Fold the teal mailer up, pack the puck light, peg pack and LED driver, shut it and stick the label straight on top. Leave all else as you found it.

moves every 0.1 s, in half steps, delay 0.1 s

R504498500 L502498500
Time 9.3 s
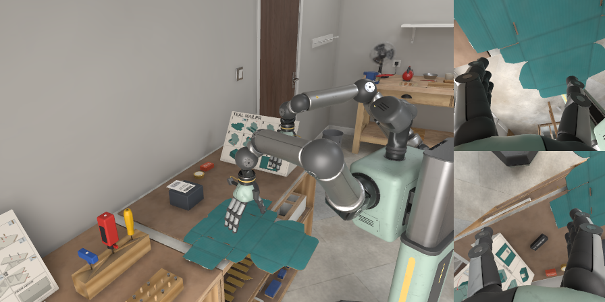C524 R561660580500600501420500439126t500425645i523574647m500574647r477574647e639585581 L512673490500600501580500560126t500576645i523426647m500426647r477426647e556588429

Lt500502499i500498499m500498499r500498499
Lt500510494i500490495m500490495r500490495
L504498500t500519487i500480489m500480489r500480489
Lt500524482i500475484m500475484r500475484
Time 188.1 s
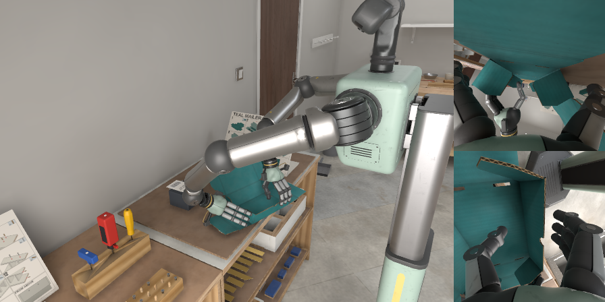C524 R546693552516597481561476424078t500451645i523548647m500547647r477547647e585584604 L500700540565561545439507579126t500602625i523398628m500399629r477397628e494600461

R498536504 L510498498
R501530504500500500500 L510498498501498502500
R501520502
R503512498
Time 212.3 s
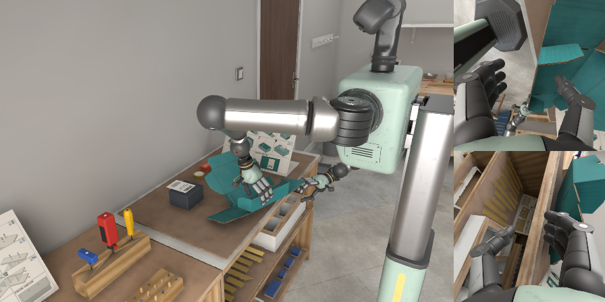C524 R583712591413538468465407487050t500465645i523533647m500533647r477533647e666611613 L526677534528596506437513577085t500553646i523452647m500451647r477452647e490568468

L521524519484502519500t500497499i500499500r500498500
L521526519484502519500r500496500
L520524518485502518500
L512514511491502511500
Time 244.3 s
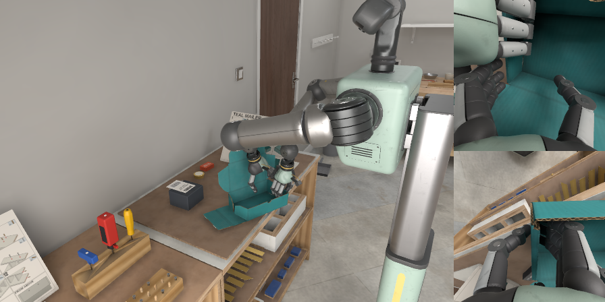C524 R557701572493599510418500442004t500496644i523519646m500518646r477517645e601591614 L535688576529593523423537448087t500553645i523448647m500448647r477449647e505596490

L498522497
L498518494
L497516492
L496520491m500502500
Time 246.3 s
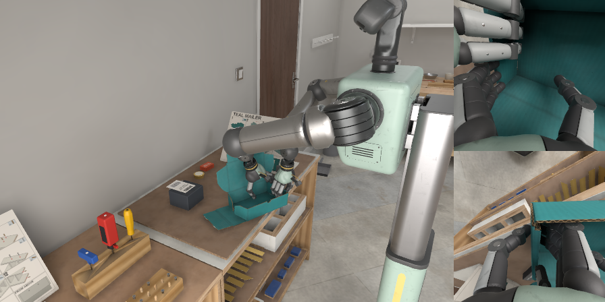C524 R557701572493599510418500443004t500496644i523519646m500518646r477517646e600591614 L534694576534590526425543450092t500553645i523443646m500444646r477448647e505600488

Li500526501
Rt500512494i500491497m500492498r500491497 L494520487i500510502m500510501r500502500
Rt500517490i500488495m500489496r500488495 L494502487t500497500i500503501m500504501r500505500
Rm500488496 L492478486t500493500i500502501m500502501r500508500e492472506
Rt500518490i500488495r500487495 L493446480t500490500i500501500m500499500r500511500
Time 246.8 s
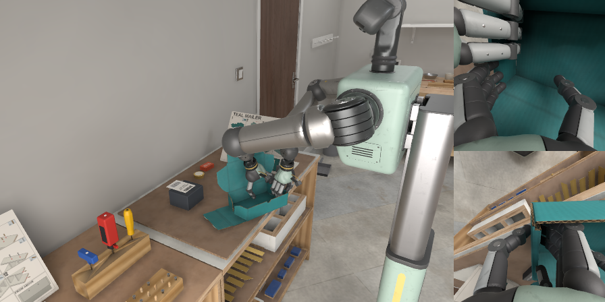C524 R557701572493599510418500442004t500496643i523519646m500518646r477517645e600591614 L533694575532591524424540449087t500552645i523443647m500448647r477451647e505600488

L489426471501500504500r500511500
Rt500517491i500488496r500488495 L477430453505498497500t500494500r500512500
Rt500511495i500491497m500492497r500491497 L464446435509494491500t500496500m500499500r500505500
L452460421512492486500t500496500r500505500
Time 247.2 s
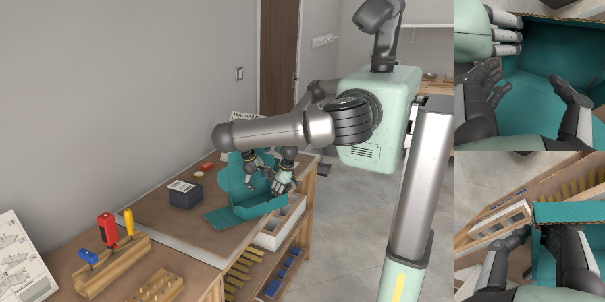C524 R557701572493599510418500442004t500496643i523519646m500518646r477517645e600591614 L529680567532591527425541448080t500544645i523444647m500446647r477464647e498592480

Rt500514493i500490497m500490497r500490496 L447474415516492481500t500495500
Rt500517491i500489496m500489496r500489495 L445480412517492478500t500495500
Rt500518490i500488496m500488496r500488495 L454482420515492482500
Rt500517491 L476488456509496489500t500496500
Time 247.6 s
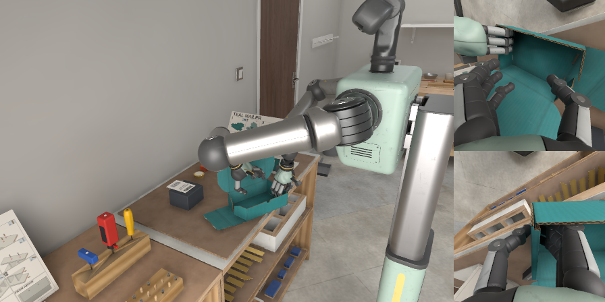C524 R557701572493599510418500442004t500496643i523519646m500518646r477517645e601591614 L517674549540583539434556449076t500539645i523443646m500446647r477467647e490593452

Rt500511495i500491497m500492497r500491497 Lt500499500i500501500
Rr500492497 Lt500493498i500505500m500504500r500504499
Rr500491497 Lt500498500i500502500m500502500r500500499
Rt500513494m500491497 Lt500498500i500505500m500505500
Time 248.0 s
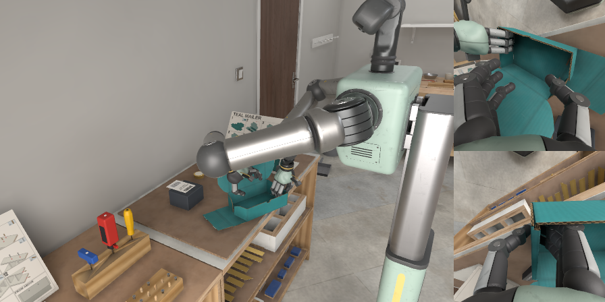C524 R557701572493599510418500442004t500496644i523519646m500518646r477517645e600591614 L515673546543580542437560450071t500536645i523446646m500447647r477468647e490593444

Rt500515492i500489496m500489496r500489496 Li500507500m500507500r500498500
Rt500516491r500488495 Li500510500m500510500
Rt500511495i500492498m500492498r500491497 L503500500i500511500m500511500
Ri500492497 Li500512500m500512500
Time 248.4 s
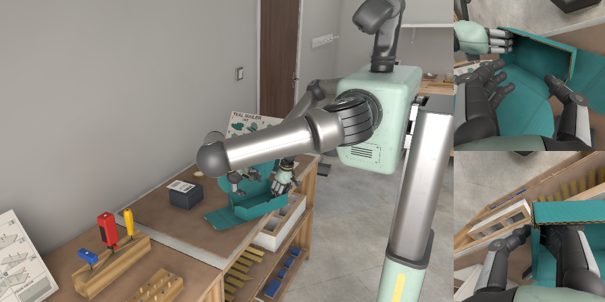C524 R557701572493599510418500442004t500496643i523519646m500518646r477517645e600591614 L515673546543580542437560450062t500535645i523453646m500455647r477467646e490593444

Li500512500m500510500
Rt500513494i500490497m500490497r500490496 Lt500491498i500503500m500503500r500505500
Rt500513493 Lt500499500i500501500m500501500r500500501
R495500506500488500500t500514493r500489496 L508500480503488500500t500501500i500502500m500502500r500499500e501502467
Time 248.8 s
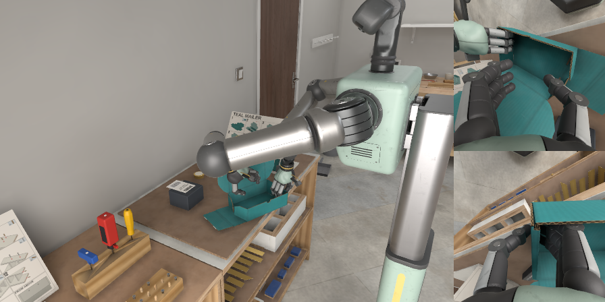C524 R557701572493599510418500442004t500496644i523519646m500518646r477517646e600591614 L515673546543580541437560450050t500532645i523464646m500464647r477469646e490594444

R484500516500474500500t500515492i500489496m500489496 L517504454508472497500i500504500m500503500r500498500e507512417
R478500521500466500500t500513494i500490497m500491497r500490497 L521506436509464496500
R475500520501462502500 L523504432511462495500
R472502522501462502500t500514493i500490496m500490496r500490496 L523504435512462496500
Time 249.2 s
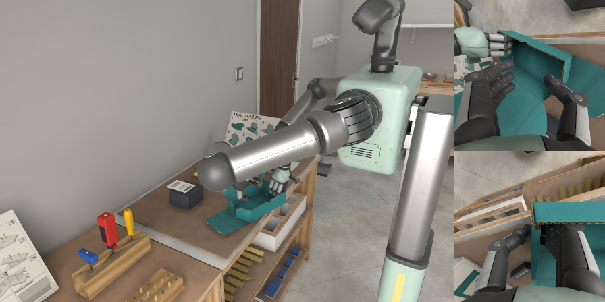C524 R553701576492599508431500428004t500496644i523519646m500518646r477517646e601589615 L518674537535577553449563441050t500534645i523466646m500466647r477467646e491596429

R471502521500462500500t500512495i500491497m500492497r500492497e488484496 L524506437511462495500
R468502517500462500500t500514493i500490497m500490497r500490496 L523506439511462495500
R465502517500462500500t500517491i500488496m500489496r500489496 L523506439511462495500
R464502515500464500500t500518489i500487495m500488495r500488495 L523506439511462495500
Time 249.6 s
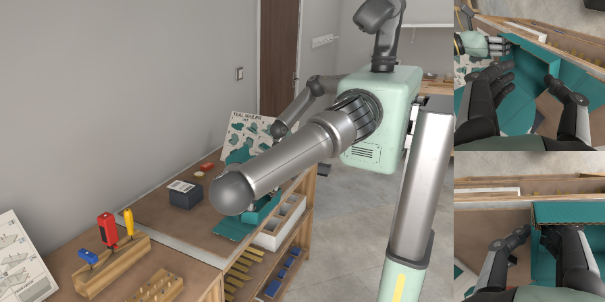C524 R546701580490599506455500411004t500496644i523519646m500518646r477516645e599586614 L523675523519571567470570435050t500535645i523467646m500467647r477467646e499597406

R462502512498462501500t500518490 L523506439510462498500
R460502509498462501500 L523506439510462498500
R460502509501464502500 L522508441511462495500
R472502505501474502500t500517491m500488496 L516522435518468495500
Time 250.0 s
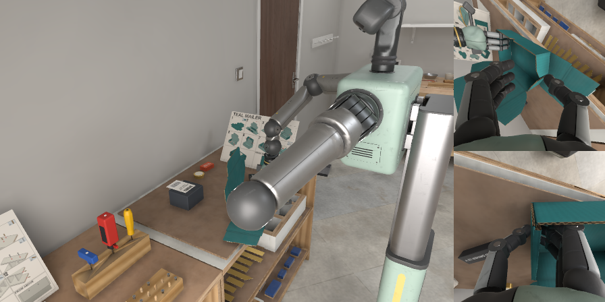C524 R537701582488599502481500402003t500496644i523519646m500518646r477516645e596584613 L527677509500566575492575435050t500535645i523467646m500467647r477467646e509595390

Rt500516492i500488496m500489496r500489496 L505538431525476497500
R498502501500498500500t500517491i500487496m500488496 L495552423533480499500
R500502500 L491560421537484501500
Rr500488495 L493546441527490500500
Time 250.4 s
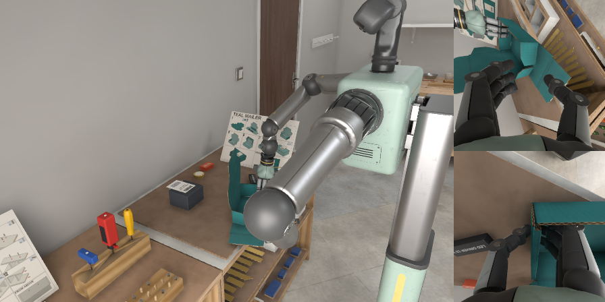C524 R535701583488599501489500401003t500496644i523519646m500518646r477516645e594584611 L527686493488550586505587450050t500535645i523467646m500467647r477467646e517595381

L498518477511496502500
L502502499
hold
L503498500500500500500
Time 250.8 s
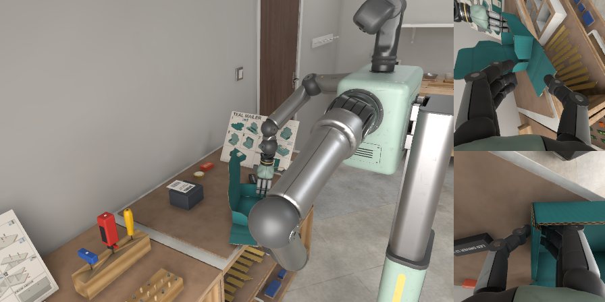C524 R534701583488599501489500401003t500496644i523519646m500518646r477516645e593584611 L526690488485542589505591458050t500535645i523467646m500467647r477467646e520599381

hold
Rt500512494i500492497m500492497r500492497 L500508497
Rt500503499i500498500m500498500r500498500 L498532487504500499500
Rt500499500i500501500m500501500r500501500 L496554476507498500500e501538519
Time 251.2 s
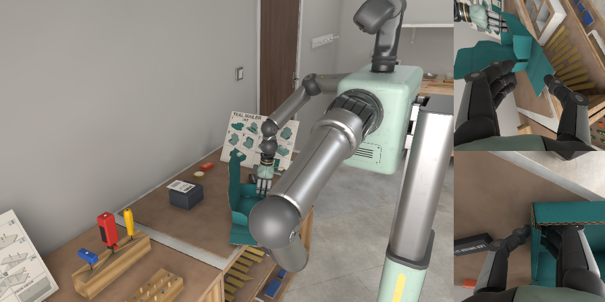C524 R534701583488599501489500401004t500496644i523519646m500518646r477516645e593584611 L526691487485542590505591459050t500535645i523467646m500467647r477467646e520599381

R499502496502500499500 L494562470507498500500
R495502493503502498500t500499500i500501500m500501500r500501500 L493560473507498500500
R490500492504504495500r500501500 L494564475507498500500
R489498491505504494500t500497500i500504500m500504500r500504500 L495564479506500501500
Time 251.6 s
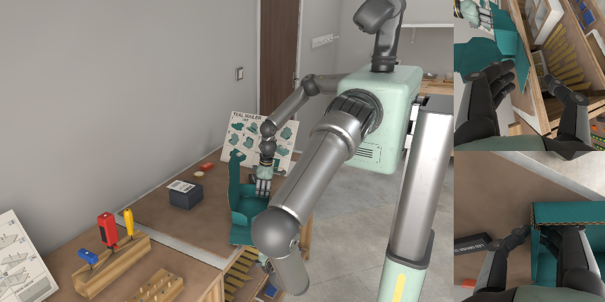C524 R533701582490599503488502401008t500494644i523521646m500519646r477518646e592584610 L524705481484536592506593464050t500535645i523467646m500467647r477467646e522609385

R486498488507504493500t500488500i500507500m500508500r500509500 L498564490503500500500
R486498490507504493500t500478499i500510500m500511500r500513500 L500564503
R486498490507504493500t500472498i500512500m500512500r500513500 L500566510
R488498489507504493500t500479500i500513500m500513500r500513501 L500560510
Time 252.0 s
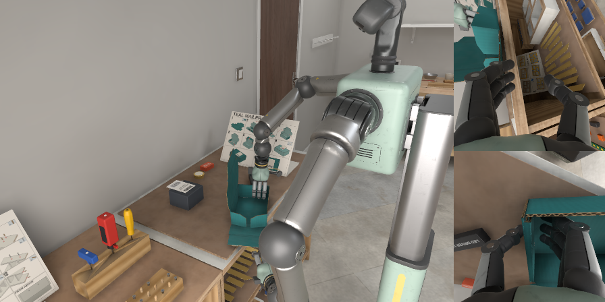C524 R530701580495600508486507401028t500481644i523528646m500528646r477528646e585584605 L523719480485534593506594467050t500535645i523467646m500467647r477467646e526621390

R488498489507504493500i500510500m500510500r500509501 L500532507
R487498492505504494500t500495501i500506500m500506500 L503508500
R489502491505504494500i500501500m500501500r500501500
R493508493t500500501i500499500r500499500e475506471 L503498500
